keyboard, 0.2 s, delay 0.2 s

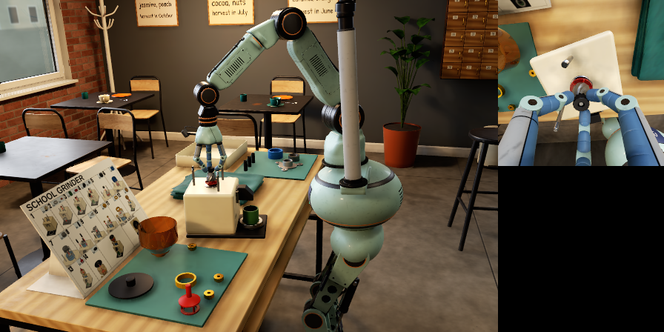R -147 513 1476, 0 100 -1, 80 1 60, 25, tips 0 -20 145, 19 7 146, -14 15 146. Base. Camera 738, -1 33 94, 100 3 0

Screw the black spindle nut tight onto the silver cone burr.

> d2 r19 w7 z27 thumb 0 -19 2 index 17 12 1 middle -18 7 1
